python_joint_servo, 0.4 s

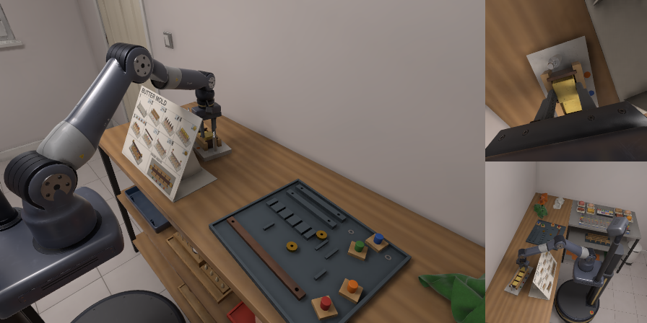R joints -17 63 46 0 71 -62, 653 179 80, 0 0 -100, -98 19 0, 41. Torso joints 575. Base. Camera 69 -692 649, 55 61 -57, 74 -67 0
arm.servo_j([-0.292, 1.101, 0.800, -0.001, 1.244, -1.088])
arm.gripper.move(0.041)
torso.move(0.575)
base.move(0.000, 0.000, 0.000)

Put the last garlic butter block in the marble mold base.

arm.servo_j([-0.293, 1.112, 0.806, -0.001, 1.226, -1.087])
arm.gripper.move(0.039)
